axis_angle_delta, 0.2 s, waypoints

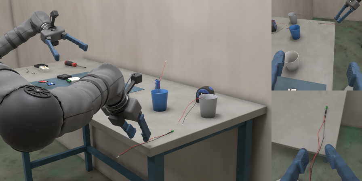R 516 -204 891, 51 38 -77, 59 -81 -2, 34. L 457 341 1065, 35 -81 -46, -94 -32 -15, 124. Camera 141 -1103 1296, 37 89 -27, 92 -39 -4

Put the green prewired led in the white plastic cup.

right position: -0.6 -0.3 0.1; rotation: 0.54 0.31 -0.79 18.5
left position: 0.0 0.0 0.0
